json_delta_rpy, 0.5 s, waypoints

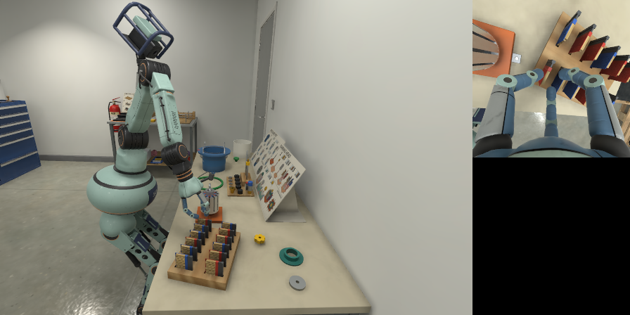R 341 -365 115, 40 -10 -91, -24 -97 0, 30, tips 0 -23 147, 20 11 146, -20 12 146. Base. Camera 407 -1137 612, 7 94 -33, 100 -6 5

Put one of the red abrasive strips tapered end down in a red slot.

{"arm": {"position": {"x": -9.9, "y": 2.6, "z": -14.0}, "thumb": {"thumb_x": 0.0, "thumb_y": -0.8, "thumb_z": -0.2}, "index": {"index_x": -0.4, "index_y": -0.5, "index_z": 0.4}, "middle": {"middle_x": -0.3, "middle_y": 0.2, "middle_z": 0.1}}, "base": {"forward": 0.0, "left": 0.1, "turn_left": 0.0}}
